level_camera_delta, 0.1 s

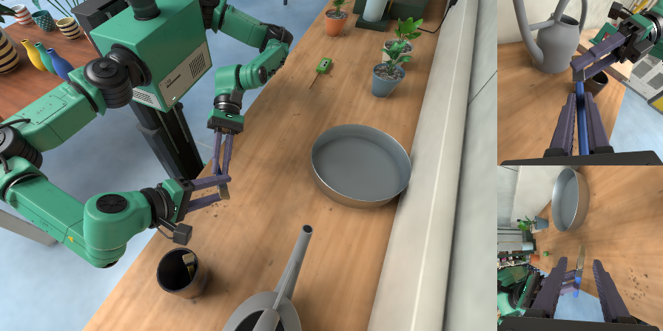R -96 476 273, 62 57 53, -40 82 -41, 40. L -105 486 327, -13 41 -90, -87 -48 -9, 13. Camera 1584, -6 82 57, 100 8 0

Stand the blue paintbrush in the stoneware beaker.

R499500500500500500460 L500500500500500500487
